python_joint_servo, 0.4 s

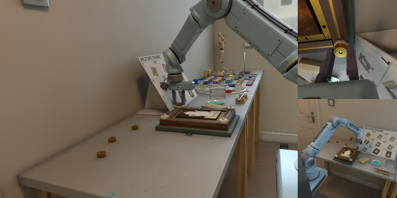R joints 24 43 -10 85 -8 62 33, 566 -289 67, 0 0 -100, 100 8 0, 25. Torso joints 398. Base. Camera 203 691 304, 44 -87 -20, -90 -43 -7
arm.servo_j([0.414, 0.742, -0.171, 1.485, -0.145, 1.080, 0.570])
arm.gripper.move(0.025)
torso.move(0.398)
base.move(0.000, 0.000, 0.000)

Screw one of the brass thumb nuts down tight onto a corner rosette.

arm.servo_j([0.305, 0.781, -0.390, 1.468, 0.034, 1.130, 1.227])
arm.gripper.move(0.000)
